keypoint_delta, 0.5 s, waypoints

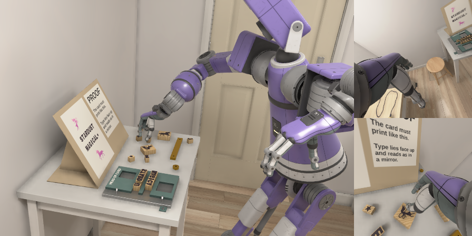R -90 682 1333, -20 97 -16, -63 0 77, 19, tips 15 23 124, 15 71 125, 6 43 74, -10 40 66. L 282 384 658, 0 100 0, 99 0 15, 96, tips 15 12 123, 21 -106 124, 4 -106 125, -13 -107 122. Base. Camera 747, 3 40 91, 100 -8 0

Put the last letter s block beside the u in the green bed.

R538513539432492534491492561t500501500i500499500m500500500r500501499 L500500500i500500500m500500500
